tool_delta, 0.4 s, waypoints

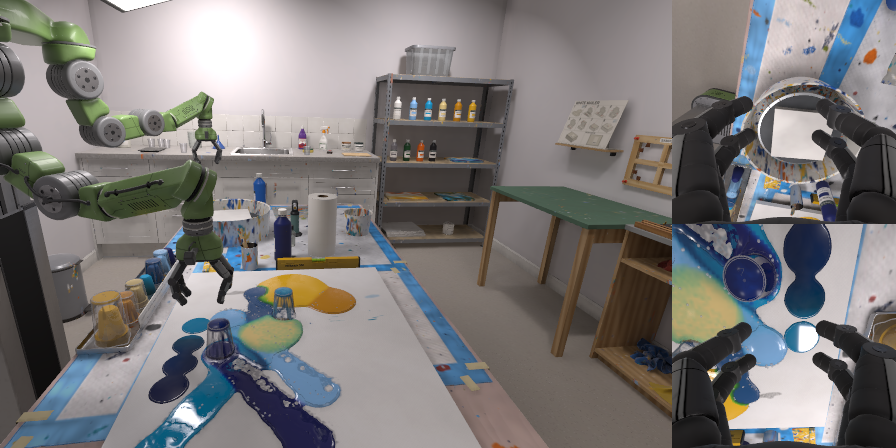R -281 410 726, -1 100 1, -99 -1 -14, 62, tips 18 -39 147, 18 39 147, -18 39 147, -18 -39 146. L -579 259 1679, 0 100 0, 92 0 40, 61, tips 18 39 147, 18 -38 147, -18 -38 147, -18 39 147. Base. Camera 559, 1 31 95, 100 -3 0

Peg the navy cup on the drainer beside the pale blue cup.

R561462492501501500501t500500500i500500500m500500500r500500500 L500500500500500500501t500500500i500499500m500500500r500500500 B500500500
